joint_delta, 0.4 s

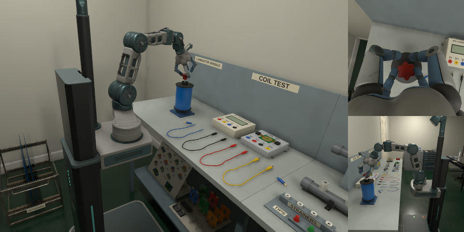R joints -73 62 11 83 0 53 135, 612 263 295, 53 11 -84, -44 -81 -39, 53, tips 0 -28 153, 23 0 151, 0 44 157, -43 0 157. Torso joints 586. Base. Camera -338 -925 649, 54 74 -41, 82 -56 7

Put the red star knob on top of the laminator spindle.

R498503501511500488500485t500501500i500500500m500478493r522500493 B500500500
